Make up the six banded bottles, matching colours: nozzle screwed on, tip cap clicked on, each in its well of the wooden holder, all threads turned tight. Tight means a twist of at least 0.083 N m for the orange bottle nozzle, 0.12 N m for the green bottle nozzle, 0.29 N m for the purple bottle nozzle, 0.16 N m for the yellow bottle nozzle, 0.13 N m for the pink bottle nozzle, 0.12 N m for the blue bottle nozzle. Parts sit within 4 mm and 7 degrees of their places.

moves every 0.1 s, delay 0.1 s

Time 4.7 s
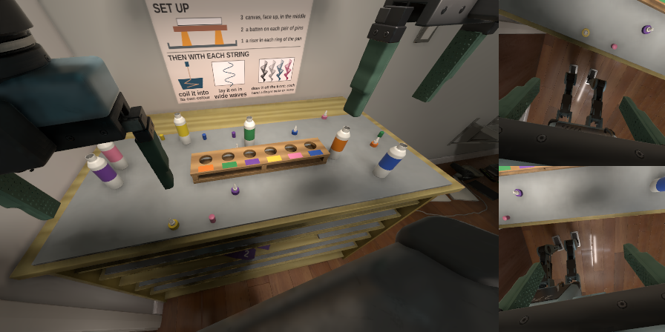C546 R545526305500600500595500531110e612482266 L461542279500600499595500532110e393522262 E481546

hold
R500499500 L500501500
R500496500e500496498 Le499498499
R500493499e500491497 Le498497498
R500490499e500488496 Le498496498
R500487499e499485497 Le497495497
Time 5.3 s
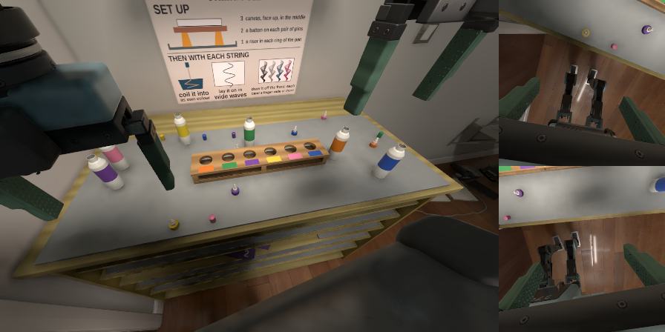C546 R545526305500600501595500531110e611481266 L460543280500600499595500532110e393523262 E481546

R500484500e499482496 L500502500e497494496
R500482500501500500500e499479496 Le497492495
R500482500e499478496 Le497492494
R500480499e499476495 Le497490493
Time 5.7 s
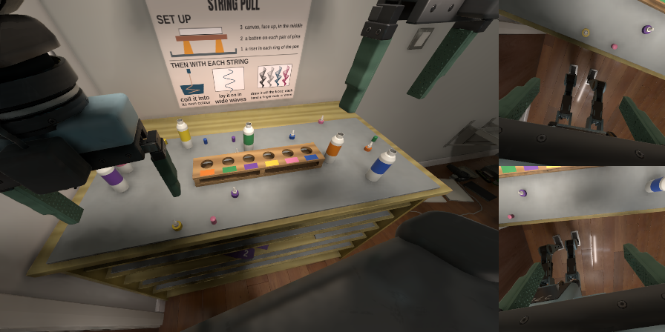C546 R544526307500600501595500532110e610481267 L460551282500600499595500532110e391528263 E481546

R500478500e499475495 Le497489492
R500478500e498475495 Le497489492
R500479500e498475495 Le498489491
R500481500e498475495 Le499488490
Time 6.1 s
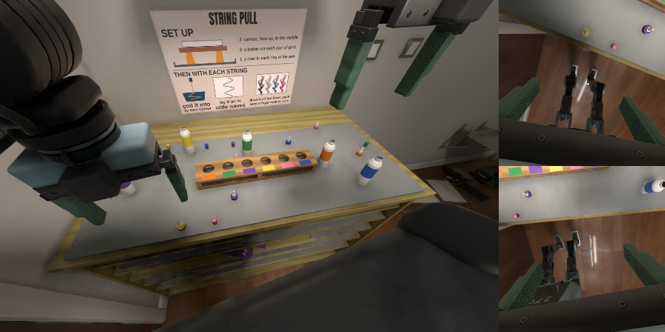C546 R543527312499600502595500532110e608481269 L458561287500600500595500532110e388533265 E481546

R500482500e499475495 L499500500e499487489
R500485500e498479496 Le500488489
R499488501e498483497 L500500500e500490491
R499492501e498487499 L500500500e501492493
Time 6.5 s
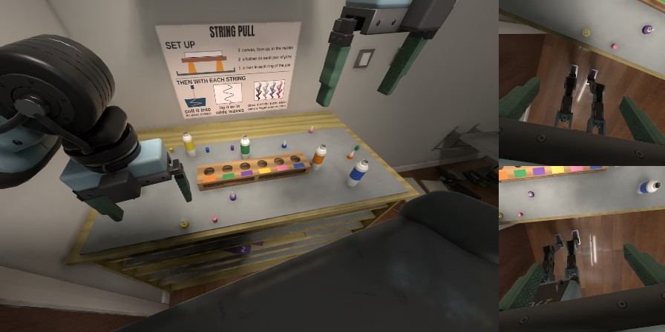C546 R541530318500600502595500532110e604481274 L456572293500600500595500532110e385538267 E481546

R499493501e499491499 Le501493494
R500496501499500500500e499494500 L500498500
R500500501
hold
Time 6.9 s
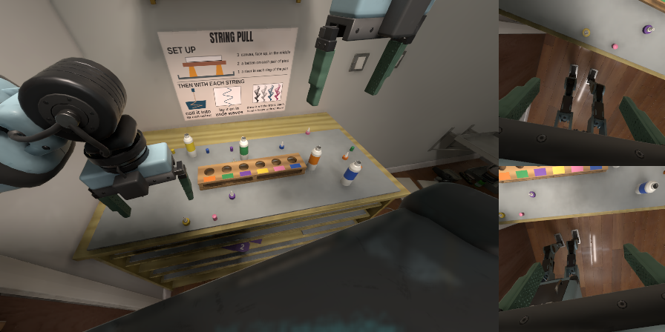C545 R539532322500600501595500532110e602481278 L455576297500600499595500532110e384540268 E481546

hold
hold
hold
R500499500 E504501
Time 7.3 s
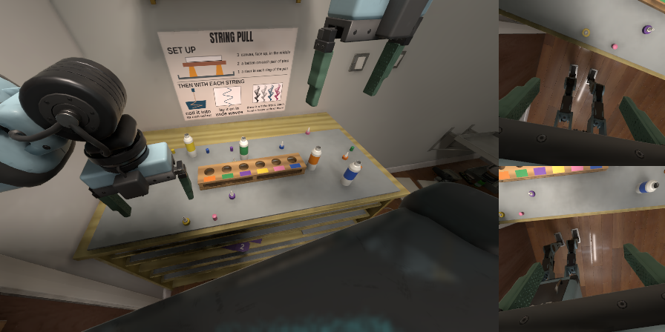C546 R539532323500600500595500532110e602481278 L455576297500600499595500532110e384540268 E481546

E523505
E550510
E570514
E570514
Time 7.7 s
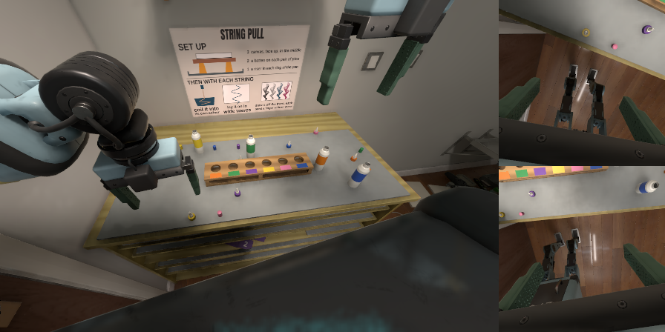C546 R546532319500600500597500524110e605481270 L460576301500600499597500524110e387540277 E485547

E549510
L500500500
hold
hold
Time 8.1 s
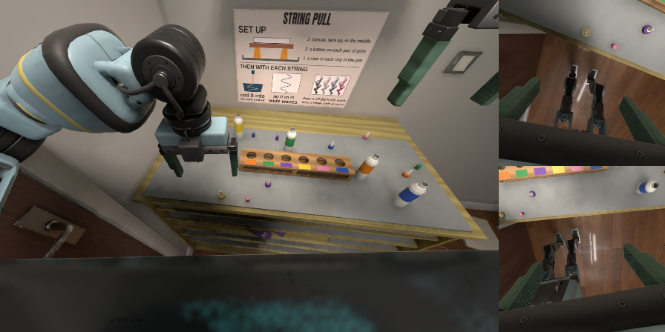C549 R566531306500600500600500500110e611480244 L478575309500600499600500500110e402539303 E499550

hold
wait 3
R503501500
R509504500500501500500
R517508500500503499500
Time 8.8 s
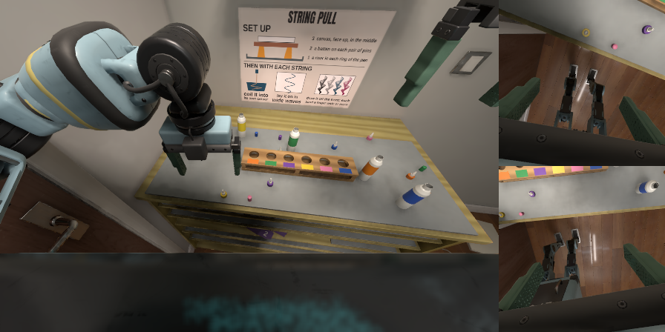C549 R567531305500600500600500499110e612480242 L478575309500600499600500499110e402539304 E500550

R525512499501504499500
R532517498501504499500
R537522497500505498500e525523491
R540528496500505498500e527528491
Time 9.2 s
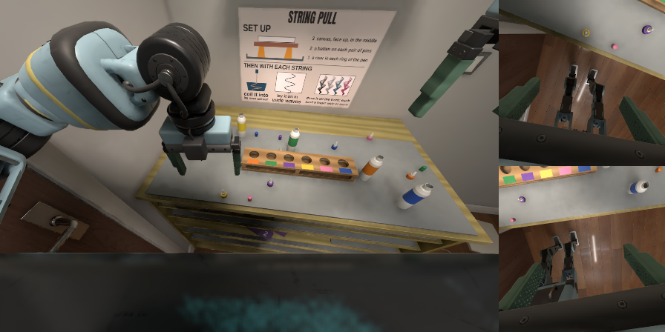C549 R577536305501600501600499494110e618485239 L478575309500600499600500499110e402539304 E500550

R540534493499505498500e529532489
R538539491499504499500e529536489
R533544490499503499500e528540490
R528548490e525544492
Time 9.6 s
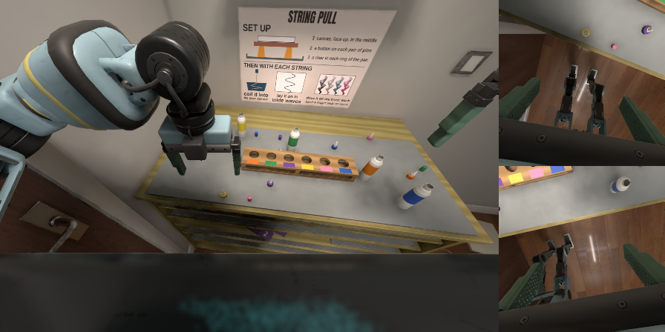C549 R594550301503600500599497487110e630499235 L478575309500600500600500499110e402538304 E500550

R520548490499500499500e522545493
R512548490498499500500e519548497
R505547491499497500500
R498545492500496501500
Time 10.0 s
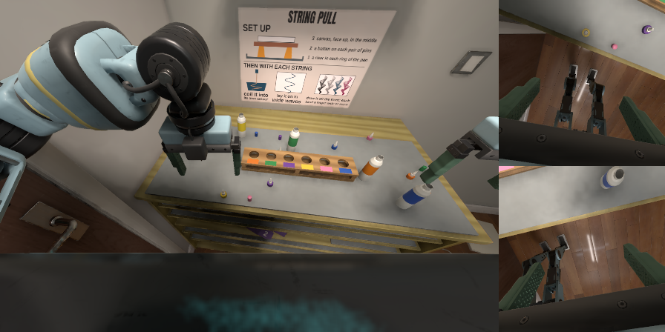C549 R603572297503600498599496486110e641519232 L478575309500600499600500499110e402539304 E500550

R492539494501496501500e508542501
R489534495501496501500e505540503
R488529496501495501500e503534503
R488523497501496501500e501528503
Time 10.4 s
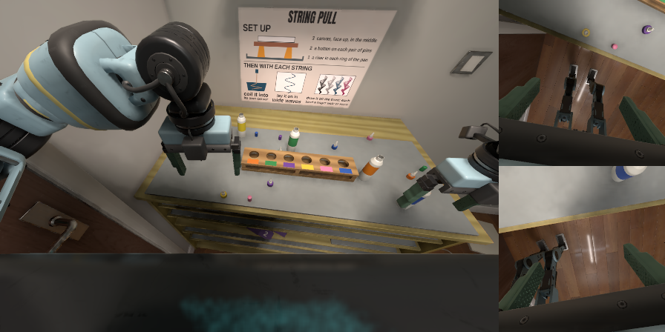C549 R600590294502600498600498493110e644537232 L478575308500600499600500499110e402539304 E500550

R489517498501497501500e500522502
R491511499501498501500e500515502
R495504500501498501500e500507501
R498502500e499502501
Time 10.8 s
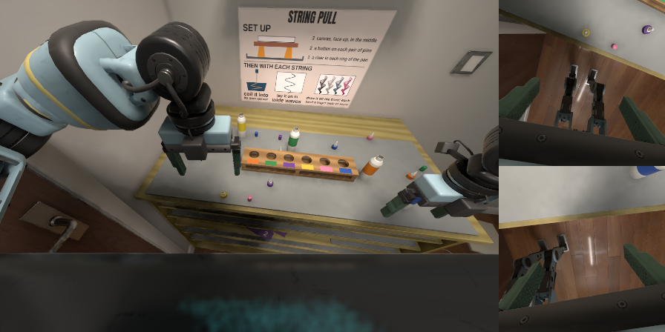C549 R596598293501600500600499498110e644547234 L478575309500600499600500499110e402538304 E500550

hold
hold
hold
B501499499
B509495496
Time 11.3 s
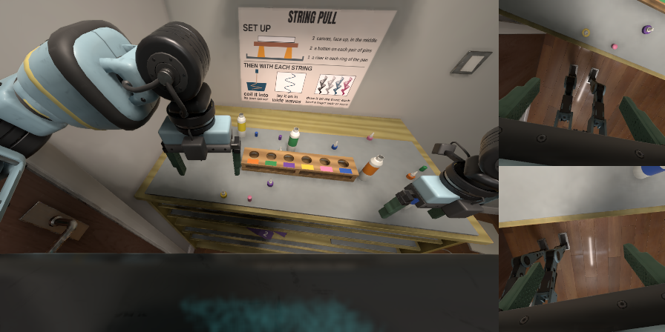C549 R595598293500600500600500499110e644548234 L478575308500600499600500499110e402539304 E500550

R501500500 B520487490
B532479484
B542473480
B548469477
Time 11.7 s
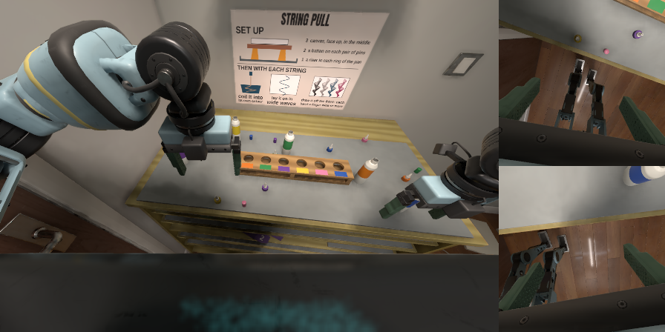C549 R596598293500600501600500499110e645546234 L479575309501600500600499499110e403539305 E500550

B550468476
B548470476
B542473479
B533478483
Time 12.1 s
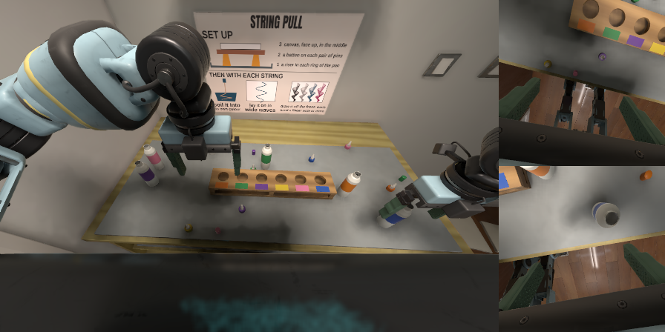C549 R595598293500600500600500499110e644546233 L478575308500600499600500499110e402538304 E500550

B523485488
B510493494
hold
hold
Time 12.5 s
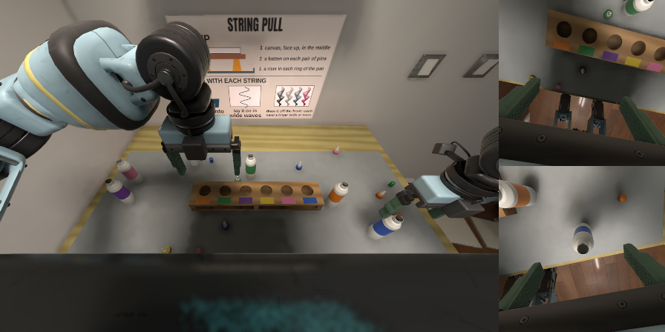C550 R595598293500600500600500499110e644546232 L478575308500600499600500499110e402538303 E500550

hold
hold
hold
hold
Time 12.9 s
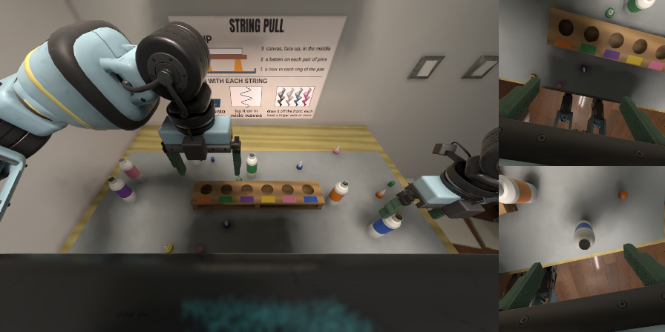C549 R595598293500600500600500499110e645546233 L478575308500600499600500499110e403539304 E500550

hold
R500500500500500500496
R502502502
R502503502500500500496
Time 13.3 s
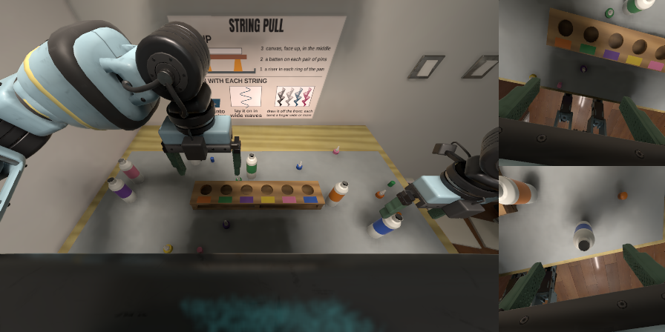C549 R595598293500600500600500499106e645546233 L478575309500600499600500499110e403539304 E500550

R502503502
R501504501500500500496
R501507501
R500512501500500500496
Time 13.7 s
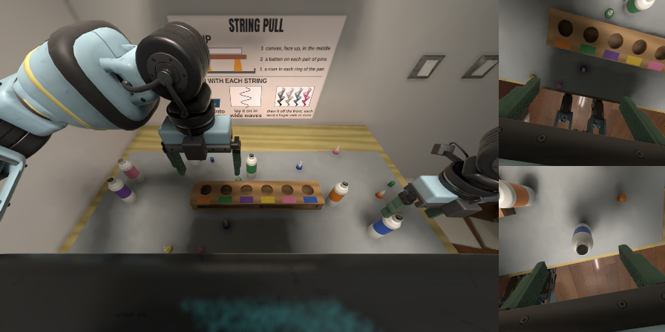C549 R596599294500600500600500499098e644547233 L478575308500600499600500499110e402539304 E500550

R500519501
R500526500500500500496
R500529500
R500528500500500500496
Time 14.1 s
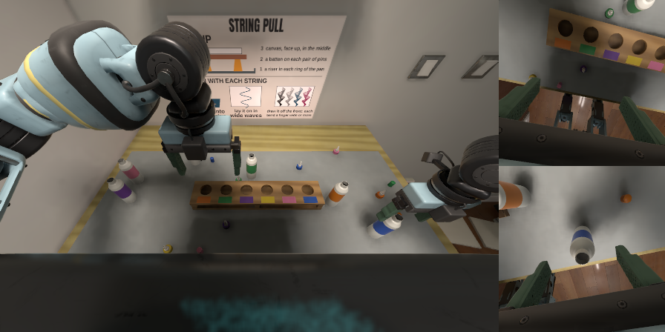C549 R596607294500600500600500499090e644550233 L478575308500600499600500499110e402539304 E500550

R500523500
R500515500500500500496
R499507500
R500503501500500500496
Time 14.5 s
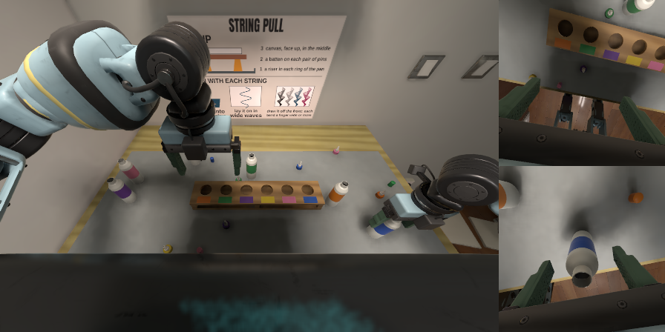C549 R596617294500600500600500499082e644555233 L478575308500600499600500499110e402539304 E500550

hold
R500500500500500500496
hold
R500499500500500500496
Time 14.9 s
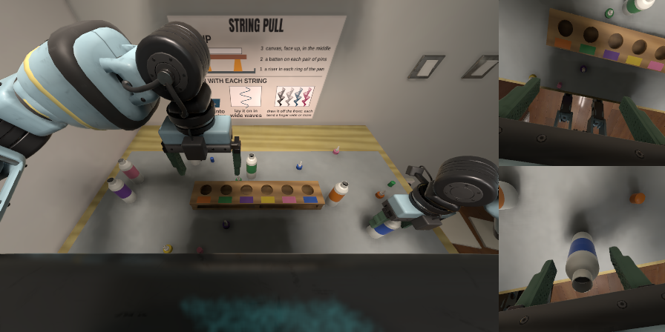C549 R596618294500600500600500499074e644557233 L478575308500600499600500499110e402538304 E500550

hold
R500500500500500500496
hold
R500500500500500500496
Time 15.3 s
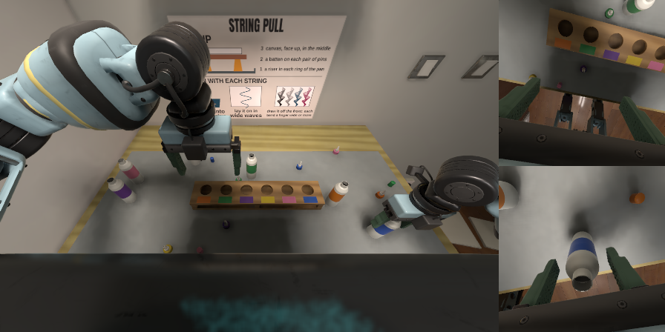C549 R596618294500600500600500499066e644556233 L478575308500600499600500499110e402539304 E500550

hold
R500500500500500500496
hold
R500500500500500500496
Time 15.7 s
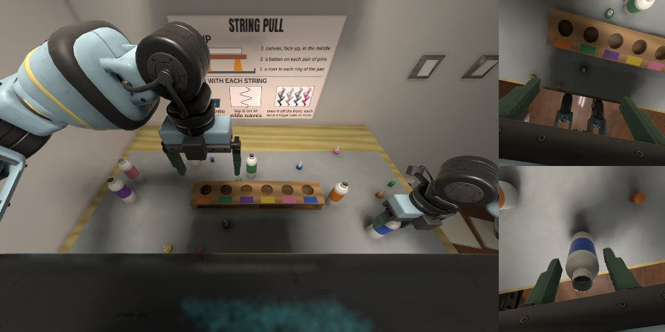C549 R596618294500600500600500499058e644556233 L478575308500600499600500499110e402539304 E500550

hold
R500500500500500500496
hold
R500500500500500500496
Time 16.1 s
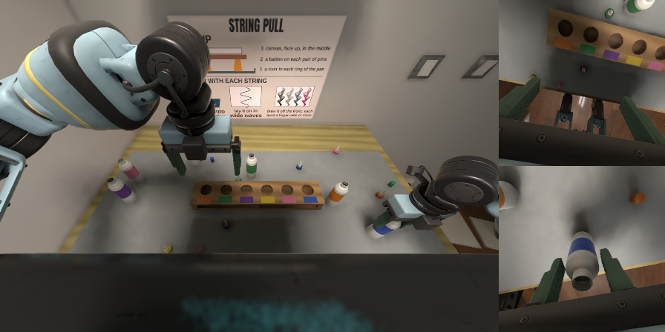C549 R596618294500600500600500499050e644556233 L478575308500600499600500499110e402539304 E500550

hold
R500500500500500500496
hold
R500500500500500500496
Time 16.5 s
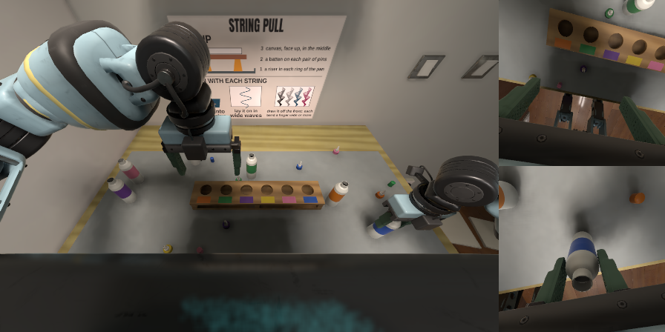C549 R596618294500600500600500499042e644556233 L478575308500600499600500499110e402539304 E500550

hold
R500500500500500500496
hold
R500500500500500500496
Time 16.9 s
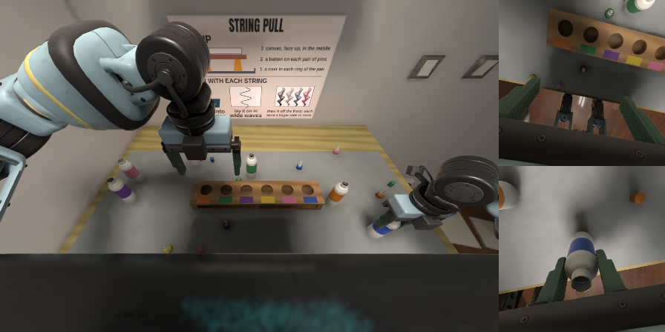C549 R596618294500600500600500499038e644556233 L478575308500600499600500499110e402539304 E500550

R499499500500500500505 L499500501500500500496
R495494499 L496502506e495495497
R490489499 L492505513500500500496e491491495
R479485500 L486509522e487497494
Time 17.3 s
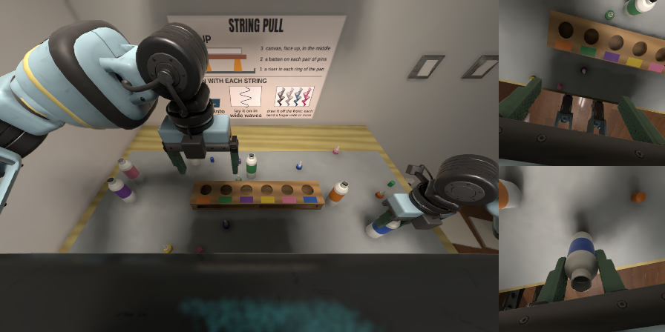C549 R595616294500600500600500499038e643557234 L477575310500600500600500499102e401538304 E500550

R467485503500501500500 L480512530500500500496
R459484511 L476514537
R455483519500500500500 L474516541500500500496
R455484526e464528560 L473517542
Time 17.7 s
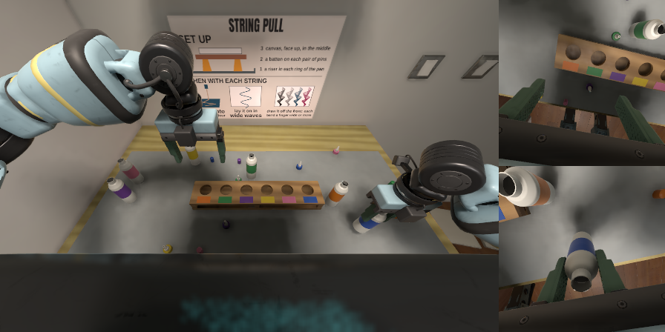C549 R580609297500600500600500498038e637575245 L469581324500600499600500499094e396539301 E500550

R458485530e469504558 L473516543501500500496
R460488535e474487554 L472516544
R461493540e476479550 L471518545501500500496
R465496541e477476543 L471518547
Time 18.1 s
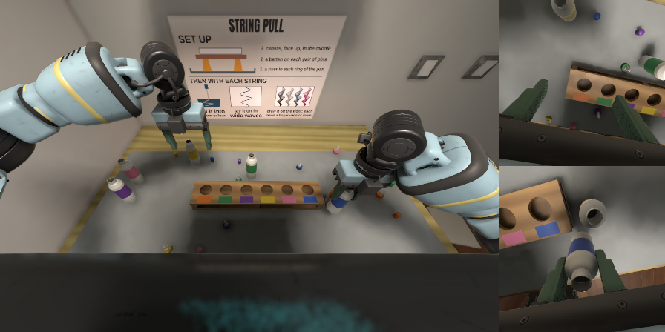C549 R562604311501600499600499499038e623580270 L457588343500600499600500499086e393543300 E500550

R471498537e480478533 L471518546501500500496
R480498528e486481522 L474514542
R488499518e492484513 L478513535501500501496
R494500510e497490507 L484510526
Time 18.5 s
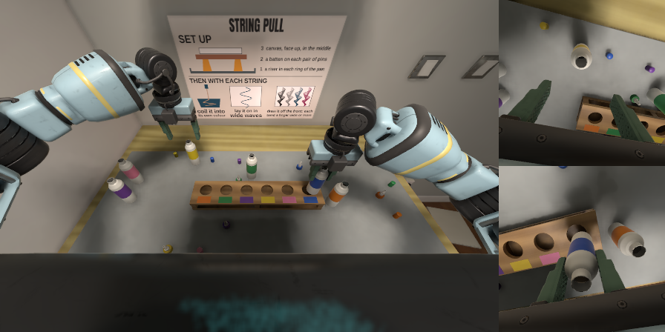C549 R551603325501600500600499498038e614570286 L445595362501600499600499499078e396546301 E500550

R498500504500499501500e500496502 L490506518501500500496
L495504510
L498500504501500500496
R500500500
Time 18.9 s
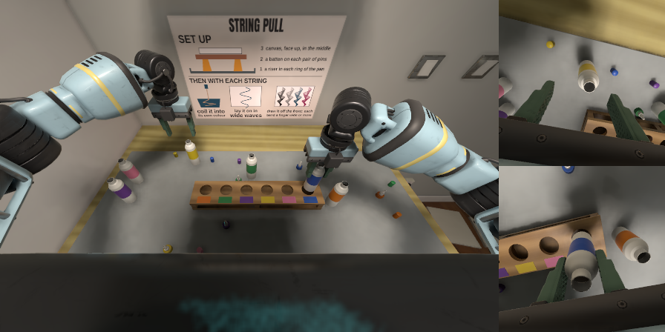C549 R550603327500600500600500499038e613568287 L441598369500600500600500499070e399547303 E500550

L501500500500500500496
hold
L500499500500500500496
hold
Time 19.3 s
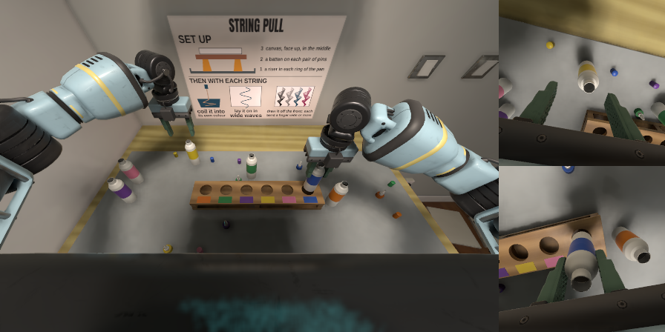C549 R550603327500600500600500499038e613568287 L441598369500600500600500499062e399547303 E500550

L500500500500500500496
hold
L500500500500500500496
hold
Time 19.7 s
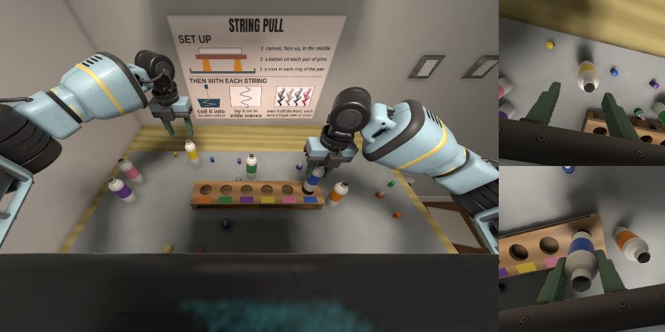C549 R550603327500600500600500499038e613568287 L441598369500600500600500499054e399547303 E500550

R500502500 L501501499500500500497
R499506499e502499499 L504503499
R498510498e502497499 L506506498
R498511499e503497499 L507510498
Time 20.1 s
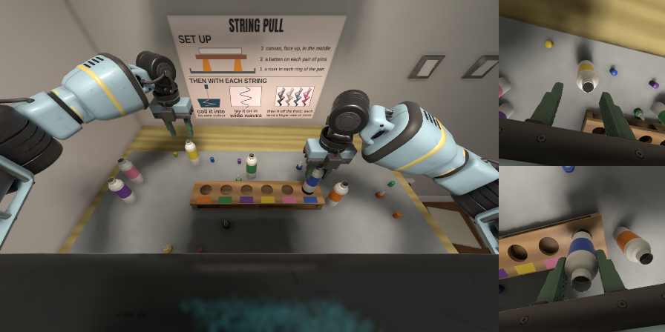C549 R550605327500600500600500499038e614568287 L442599369500600500600500499051e399547303 E500550

R499513500e502500498 L506516498
R500517500e502505497 L504527499
R500518500 L502532500
R500516500 L500534500
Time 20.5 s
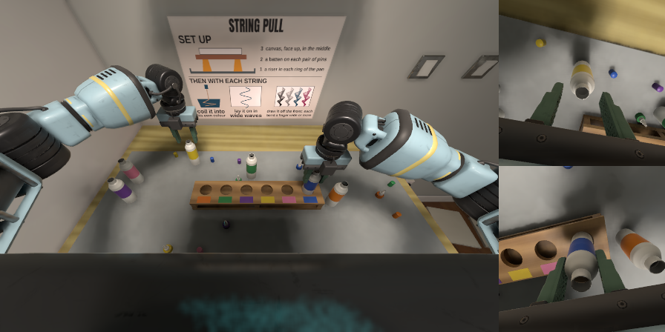C549 R550611326500600500600500499038e614568287 L444608368500600500600500499051e400550303 E500550

R500510500 L500526500
R500505500 L500517500
L500508500
hold
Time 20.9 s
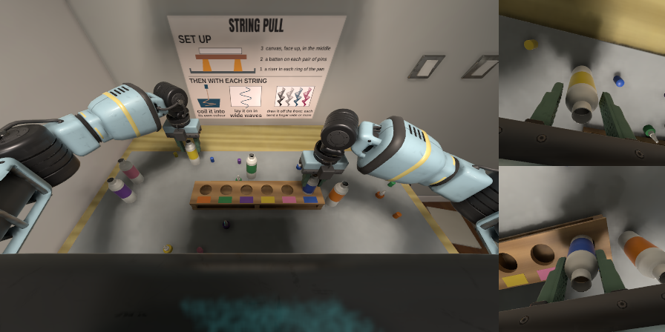C549 R550615326500600500600500499038e614570286 L445617368500600500600500499051e401556303 E500550

hold
hold
R500501500500501500513 L500500500500500500496
hold
R500501500500500500500 L500500501500500500496
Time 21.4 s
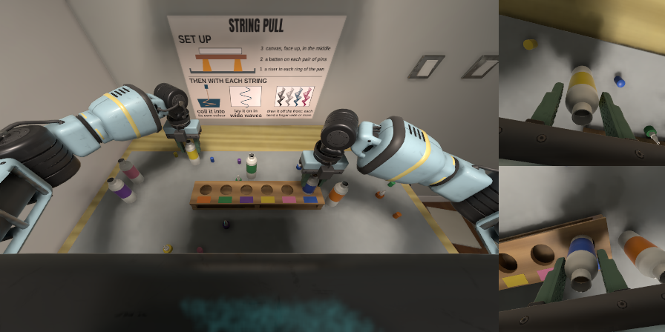C549 R550615326500600500600500498049e614570286 L445618368500600500600500499047e401556303 E500550

L500500500500500500496
L500500500
L500500500500500500496
hold
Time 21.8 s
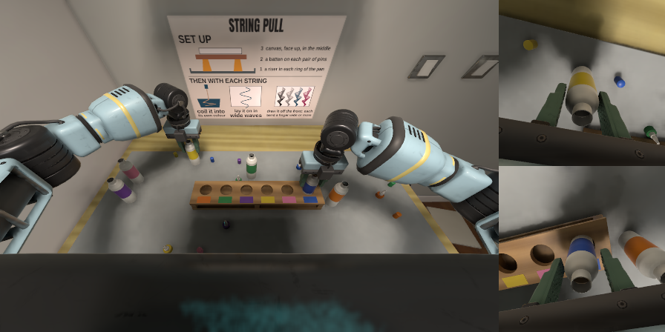C549 R550615326500600500600500499051e614570286 L445618368500600500600500499039e401556303 E500550

L500500500500500500496
hold
L500500500500500500496
R500497500 L501498499
R500490500 L504492497500500500496
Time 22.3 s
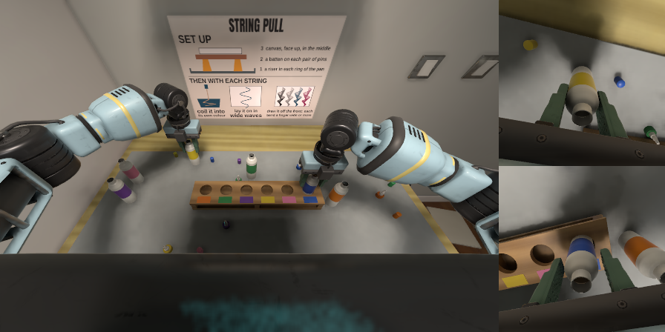C549 R550615326500600500600500499051e614570286 L445618368500600500600500499038e401556303 E500550

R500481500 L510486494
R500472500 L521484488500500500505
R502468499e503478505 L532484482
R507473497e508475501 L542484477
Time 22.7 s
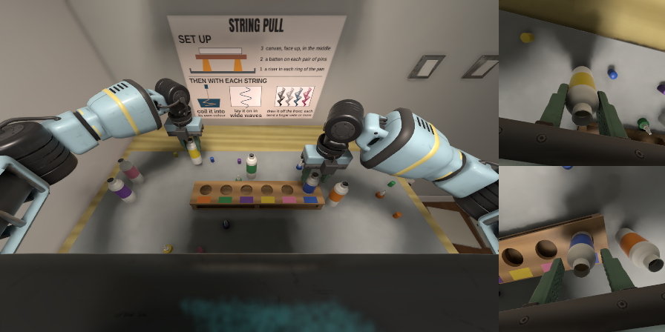C549 R550607326500600500600500499051e614567287 L449613365500600500600500499037e401554303 E500550

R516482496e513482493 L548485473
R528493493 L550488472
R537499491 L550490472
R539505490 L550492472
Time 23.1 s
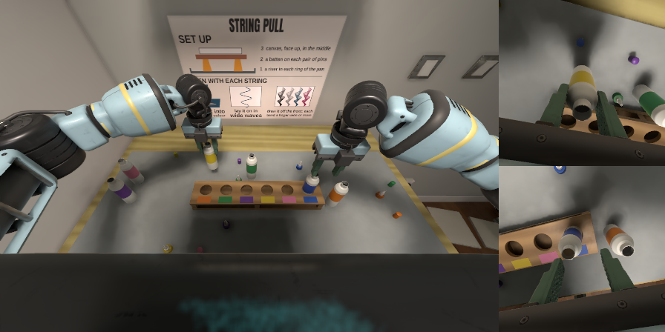C549 R556599325500600500600500499051e620559284 L469607354500600501600500499037e407552305 E500550

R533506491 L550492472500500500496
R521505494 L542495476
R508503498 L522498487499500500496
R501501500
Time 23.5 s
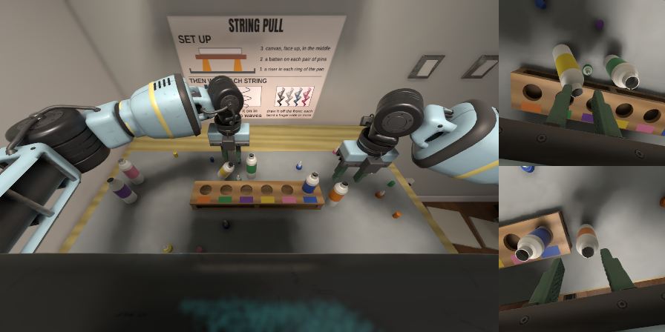C549 R570601321500600500600500499051e629558273 L489603342500600501600500499028e417551309 E500550

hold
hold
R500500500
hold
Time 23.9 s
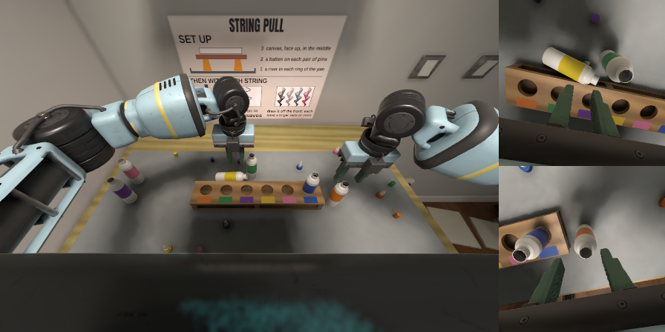C549 R570601321500600500600500499051e629558273 L490603341500600500600500499024e419551309 E500550

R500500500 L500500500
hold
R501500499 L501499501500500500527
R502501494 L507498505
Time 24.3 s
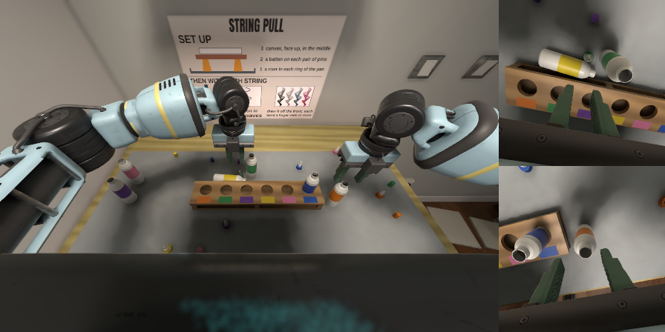C549 R570601321500600500600500499051e629558273 L490603341500600500600500499024e419551309 E500550

R504502489 L515496509
R505502487 L524496514
R504501489 L528497517
L524499515
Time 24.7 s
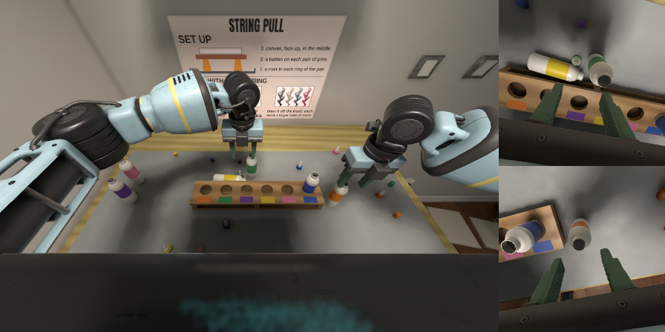C549 R572602316500600500600500499051e631558270 L498602345500600499600500499051e426550310 E500550

L516499511501500500500
R500500500
hold
L500500500
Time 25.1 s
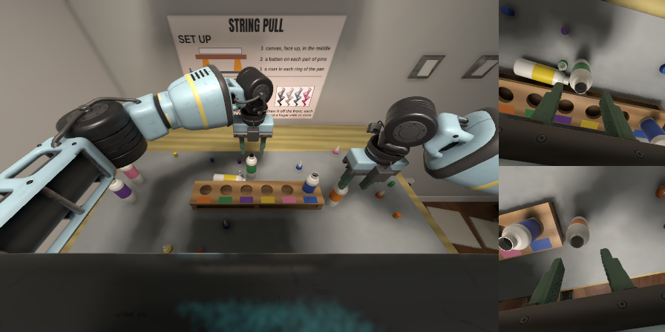C549 R572602315500600500600500499051e632558268 L503602349500600500600500499051e435549311 E500550

hold
L501502500
L500509500
L499517499
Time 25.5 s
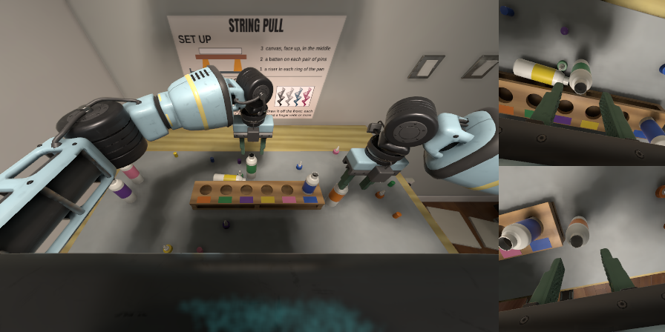C549 R572602315500600500600500499051e632558268 L504602349500600500600500499051e435550311 E500550

L498525500
L499529500
L500527500
L500520500
